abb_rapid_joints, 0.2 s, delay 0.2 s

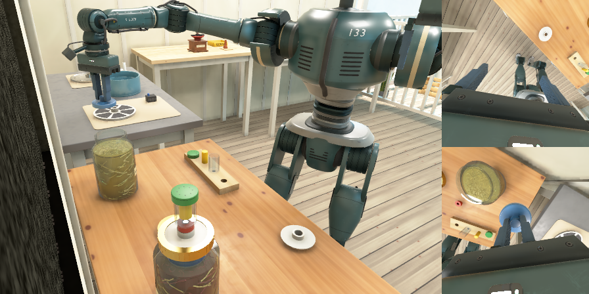R joints 117 68 -119 66 -80 90 -14, 473 -551 264, 1 0 -100, 17 -99 0, 21. L joints -13 131 42 114 -44 92 -135, 331 253 437, 0 0 -100, 0 -100 0, 110. Torso joints 439. Base. Camera 1072 226 568, -76 -46 -45, -53 85 2
T_ROB_R: MoveAbsJ [116.8,68.0,-118.7,66.4,-79.6,89.9,-13.7], vmax, fine, tool0;
T_ROB_R: g_MoveTo 20.7;
T_ROB_L: MoveAbsJ [-12.5,130.6,42.0,114.4,-44.2,92.5,-134.7], vmax, fine, tool0;
T_ROB_L: g_MoveTo 110.0;
Set_torso [439.4];
Set_base [0.0,0.0,0.0];

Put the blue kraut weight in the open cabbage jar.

T_ROB_R: MoveAbsJ [111.2,56.7,-116.4,63.5,-76.0,87.2,-5.9], vmax, fine, tool0;
T_ROB_R: g_MoveTo 10.8;
T_ROB_L: MoveAbsJ [-12.5,130.5,42.0,114.4,-44.2,92.5,-134.7], vmax, fine, tool0;
Set_base [-0.1,0.0,0.0];
